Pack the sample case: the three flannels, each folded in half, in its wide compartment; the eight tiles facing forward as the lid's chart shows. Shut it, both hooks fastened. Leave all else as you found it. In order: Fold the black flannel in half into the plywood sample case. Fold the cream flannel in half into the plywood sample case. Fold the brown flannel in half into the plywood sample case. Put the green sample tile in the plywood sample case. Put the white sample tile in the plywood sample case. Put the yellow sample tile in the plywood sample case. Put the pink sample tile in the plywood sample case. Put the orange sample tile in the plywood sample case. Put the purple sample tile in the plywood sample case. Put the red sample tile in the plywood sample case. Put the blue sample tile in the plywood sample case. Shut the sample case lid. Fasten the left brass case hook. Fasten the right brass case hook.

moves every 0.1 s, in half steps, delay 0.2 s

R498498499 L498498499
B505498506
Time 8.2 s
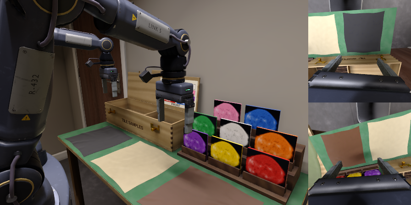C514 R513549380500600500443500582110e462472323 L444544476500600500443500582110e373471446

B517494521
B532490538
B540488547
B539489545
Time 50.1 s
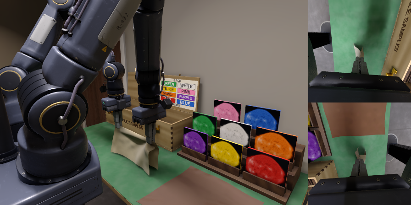C514 R495569398500600500427500432002e497450349 L461569434500600500573500568002e416448445

R454436565 L452438564
R445440573 L445440573
R443444577 L443444580
R444450579 L444450582
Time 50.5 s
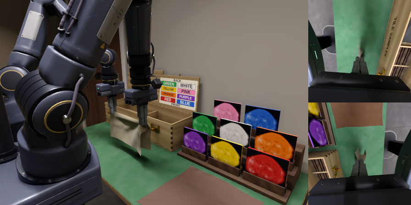C514 R487556409500600500427500432002e492447349 L453556446500600500573500568002e399443448

R447456579 L449454581
R452462578 L452460578
R457466578 L454466578
R460470581 L458470583
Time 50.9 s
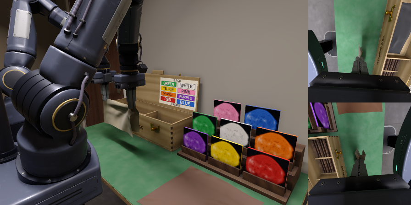C514 R476546426500600500427500432002e490447359 L442546462500600500573500568002e382441448

R459472590501500499500 L461470591501500499500
R462474596503500497500 L463472597
R469476597 L467476596504500499500
R476478599503500497500 L473478599504500499500
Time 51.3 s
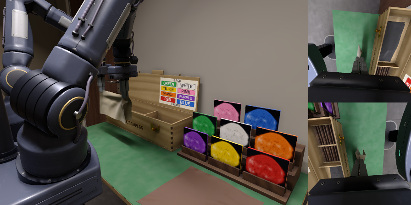C514 R467540443501600499427500432002e487450372 L434540480501600500573500568002e374441448

R483482595504500496500 L480480595506500498500
R492486587 L489484587
R501488579504500496500 L498488579504500496500
R516494572506500495500 L513494572504500496500
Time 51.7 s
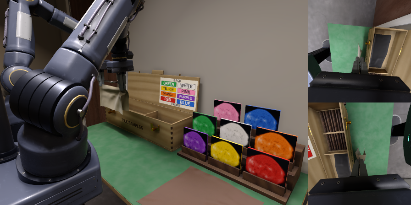C514 R463536464502600501427503432002e482456388 L429536500502600502573497568002e375442451

R526496568507500493500 L526496568506500495500
R537500566507500493500 L537498566507500493500
R543500563509500492500 L542498565509500492500
R548498559510500491500 L546498561510498491500
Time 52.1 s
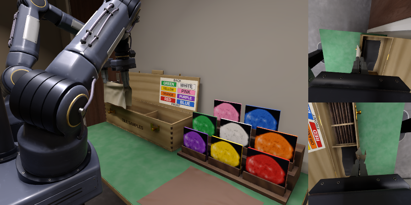C514 R466535479505600505427507432002e478464399 L432535516505600504573493568002e380445458

R550498557509500489500 L549498558510498491500
R554502551509500489500 L549500550510500491500
R552508547509500489500 L550506547510500491500
R548512543510500491500 L548512543510500491500
